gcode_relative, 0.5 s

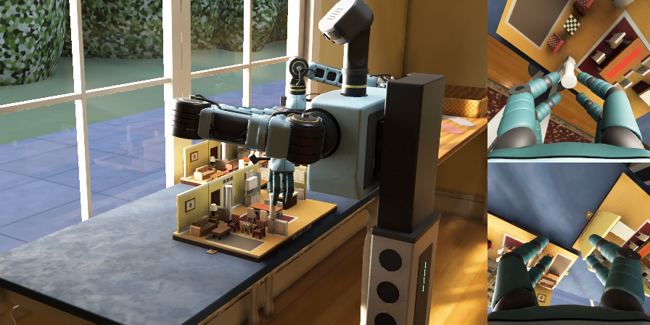R 401 -361 200, 0 0 -100, -50 86 0, 57, tips 19 -36 131, 19 37 131, -19 36 131, -19 -36 131. L 246 12 107, 1 2 -100, 63 -77 -1, 23, tips 18 20 131, 19 -20 131, -19 -20 131, -19 20 131. Base. Camera -562 1486 671, 51 -82 -27, -84 -54 1

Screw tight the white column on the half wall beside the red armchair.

T1 G91 G1 X0.0 Y0.0 Z0.0 A0.0 B0.0 C0.0 S56.9
T2 G91 G1 X20.8 Y-2.3 Z0.2 A-0.2 B0.1 C61.3 S22.1
T2 M100 (thumb) 0.0 -2.5 0.0
T2 M100 (index) 0.0 3.1 0.4
T2 M100 (middle) 0.0 2.5 0.2
T2 M100 (ring) 0.0 -2.7 0.0
